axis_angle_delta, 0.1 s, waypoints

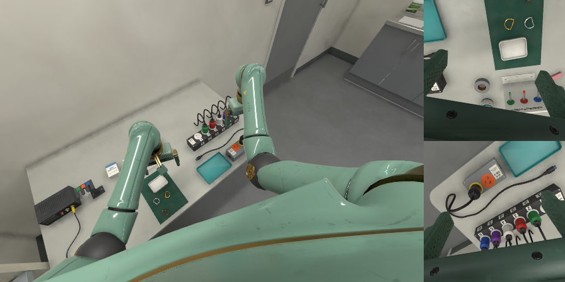R 473 -281 332, 0 0 -100, 0 100 0, 110. L 406 69 269, 0 0 -100, 0 100 0, 110. Base. Camera 81 -23 866, 53 -18 -83, -32 -95 0

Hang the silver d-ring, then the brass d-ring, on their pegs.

right position: 0.0 0.0 0.0; rotation: -0.91 -0.41 0.05 0.1
left position: 0.0 0.0 0.0; rotation: -0.59 -0.81 0.04 0.1
base: 1.1 -0.1 -1.9
